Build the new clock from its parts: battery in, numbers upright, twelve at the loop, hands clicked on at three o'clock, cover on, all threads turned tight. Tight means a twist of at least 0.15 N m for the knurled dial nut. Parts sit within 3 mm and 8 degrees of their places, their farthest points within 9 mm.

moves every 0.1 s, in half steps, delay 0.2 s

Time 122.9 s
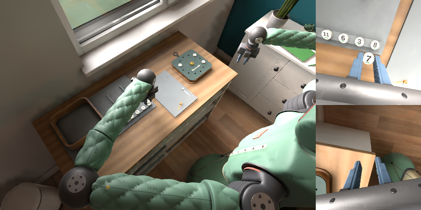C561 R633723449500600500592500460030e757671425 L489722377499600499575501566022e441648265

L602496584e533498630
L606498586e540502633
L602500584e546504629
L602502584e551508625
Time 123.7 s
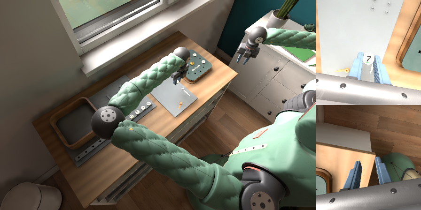C561 R633723449500600500592500460030e757672425 L532723412500600499576501566022e459647315

L596516579
L587522573
L564526552
L536526527
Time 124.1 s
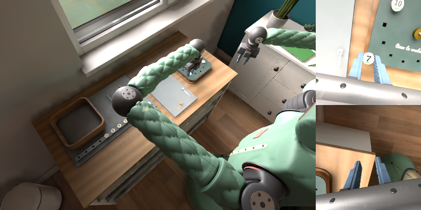C561 R633723449500600500592500460030e756671425 L552727429500600499576500565022e474650336

L513516510
hold
hold
hold
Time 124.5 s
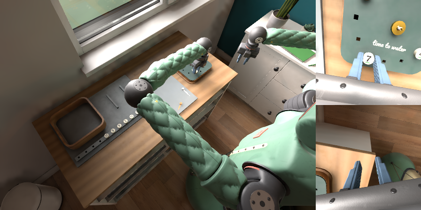C561 R633723449500600500592500460030e756671425 L559731435500600500576500566022e478653340

hold
hold
hold
L500496496
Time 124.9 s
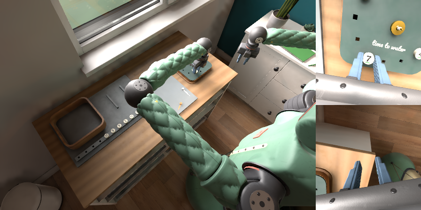C561 R633723449500600500592500460030e757671425 L559731435500600500576500565022e479653341

hold
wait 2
L499500497
L499504497
L499512497
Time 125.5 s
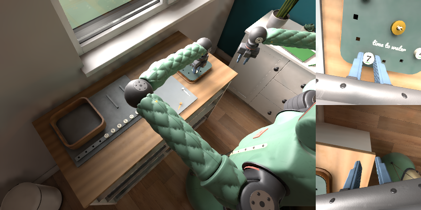C561 R633723449500600500592500460030e756671425 L559732435500600500576500565022e478653340

L501518498
L501520498
L501520498
L499516497
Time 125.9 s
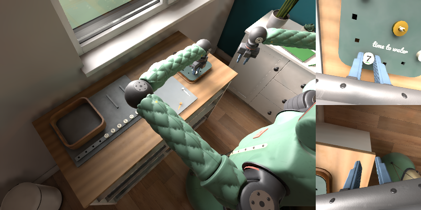C561 R633723448500600500592500460030e756671425 L559735435500600500576500565022e478655341

hold
L499504497
L499498497
hold
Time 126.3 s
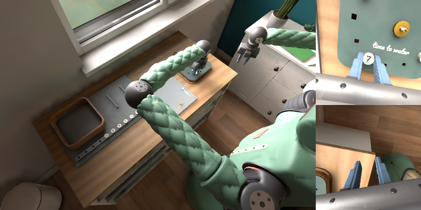C561 R633723449500600500592500460030e756671425 L559735435500600500576500565022e478655341

hold
hold
L499496497500500500510
hold
hold
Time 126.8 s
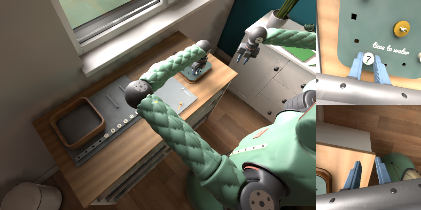C561 R633723449500600500592500460030e756671425 L559735435500600500576500565022e478655341

hold
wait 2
L500478496
L493458490
L466448469
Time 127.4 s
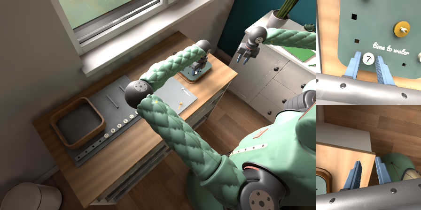C561 R633723449500600500592500460030e756671425 L559735435500600500576500565032e478654341

L436454442
L412462424
L408474418e436486413
L404482416e437490407
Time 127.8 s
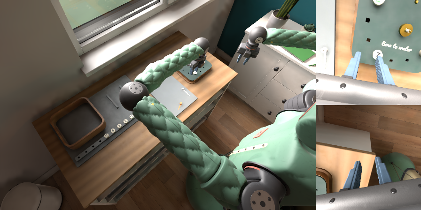C561 R633723449500600500592500460030e756671425 L550726428500600500576500565032e469649329

L406488417e443494408
L404492416499498502500
L401492415
L402494415
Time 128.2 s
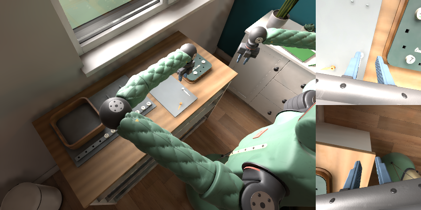C561 R633723449500600500592500460030e757671425 L530723411500600500576500565032e455646307

L404496416
L403496414e463506393
L405496414e470504394
L404498416e474508393
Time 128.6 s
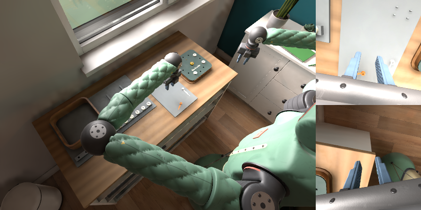C561 R633723448500600500592500460030e757671425 L510722394500600500575500566032e445647284

L404500416e479510393
L404500416e484512396
L401500413500498500500e488514391
L404500416e493516396
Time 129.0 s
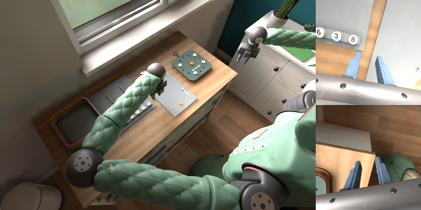C561 R633723449500600500592500460030e757672425 L490723377500600500575500566032e440648259

L404500416e499516403
L404502416e502514404
L402504415e506516406
L404506416e510514412
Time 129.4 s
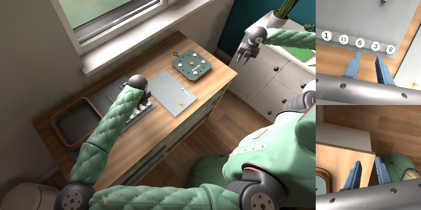C561 R633723449500600500592500460030e757672425 L470723361500600500575500567032e439651236

L403508414
L404510416
L408514418
L409522421e515520434
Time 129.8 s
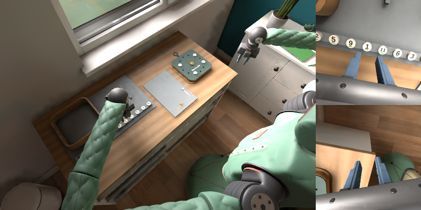C561 R633723448500600500592500460030e757672425 L450725344500600501575500567032e442654216

L419526427500498500500e514514451
L441530446
L466530469
L487516490
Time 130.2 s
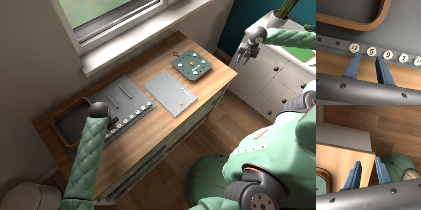C561 R633723448500600500592500460030e757672425 L432730329500600500574499567032e445658203

L497504497
hold
hold
hold
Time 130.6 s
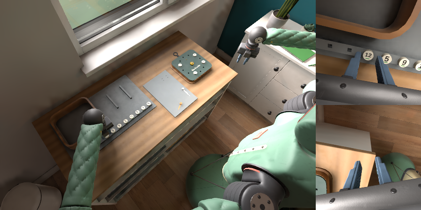C561 R633723449500600500592500460030e757672425 L429733327500600500574500567032e445659202

L501498498
hold
L503500499
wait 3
L498508499
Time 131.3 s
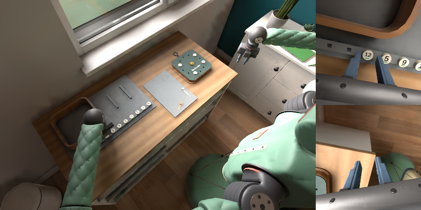C561 R633723448500600500592500460030e757672425 L429734327500600500574500567032e445659203

L496516498500502500500
L496518498
L498508499
L501502498
hold
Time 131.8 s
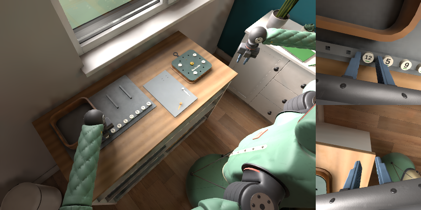C561 R633723449500600500592500460030e757672425 L428737327500600500575500567032e445660203

L501498498500500500467
hold
hold
hold
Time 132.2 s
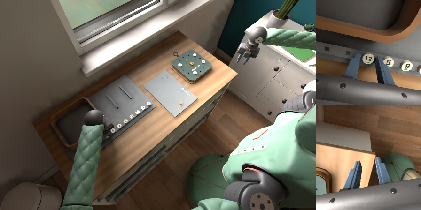C561 R633723448500600500592500460030e757672425 L429737327500600500575500567029e445660203

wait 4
L501478498
L506458505
L529448533
L552452564e482476569
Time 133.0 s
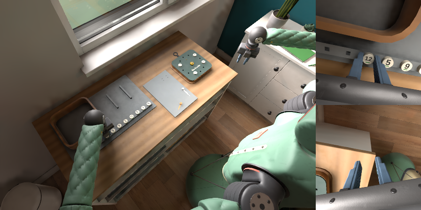C561 R632723449500600500592500460030e757672425 L428734327500600500575500567022e445659203

L568464586e478472587
L576472599
L579480600
L580484599
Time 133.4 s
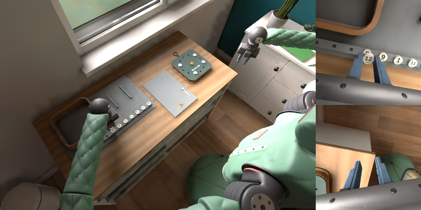C561 R633723449500600500592500460030e757672425 L439726341500600500575500567022e442654218

L580486599e488484618
L578490598e492484617
L577490597e498486620
L579492600
